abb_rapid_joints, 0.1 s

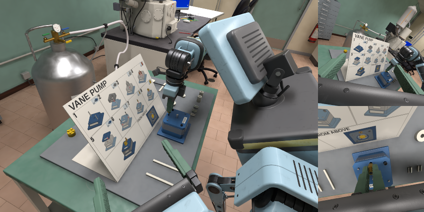R joints 149 15 -90 97 -67 93 82, 452 -5 126, 1 1 -100, 1 -100 -1, 9. L joints 46 69 54 115 -60 78 9, 389 416 331, 71 -68 -16, -62 -72 32, 110. Torso joints 285. Base. Camera 312 562 588, 25 -74 -62, -92 -38 9
T_ROB_R: MoveAbsJ [148.7,14.6,-89.8,96.6,-66.5,93.0,82.0], vmax, fine, tool0;
T_ROB_R: g_MoveTo 9.2;
T_ROB_L: MoveAbsJ [45.7,69.3,53.5,115.0,-59.7,77.7,9.5], vmax, fine, tool0;
T_ROB_L: g_MoveTo 110.0;
Set_torso [284.7];
Set_base [0.0,0.0,0.0];

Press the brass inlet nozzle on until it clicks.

T_ROB_R: MoveAbsJ [148.2,14.7,-89.9,96.5,-66.6,92.8,81.8], vmax, fine, tool0;
T_ROB_R: g_MoveTo 0.4;
Set_base [-0.1,-0.2,0.0];
